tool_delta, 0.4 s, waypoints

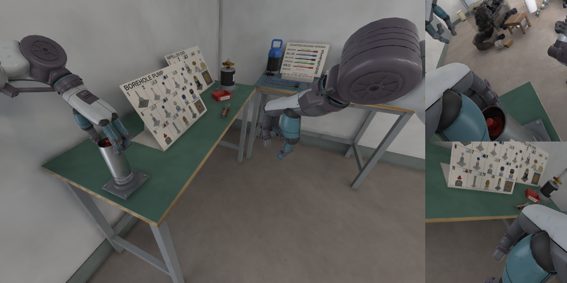R 157 283 354, -1 100 -1, -36 0 93, 16, tips 21 33 153, 23 84 155, 9 54 93. L -304 323 413, 0 100 2, -96 0 29, 50, tips 18 -22 153, 33 -93 155, 9 -93 155. Base. Camera 493, 0 60 80, 100 0 0

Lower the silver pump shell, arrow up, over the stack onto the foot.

R501499499500500500499t500500500i500499500m500500500 L504502501500502609485t507481497i499511498m500511498 B500500500
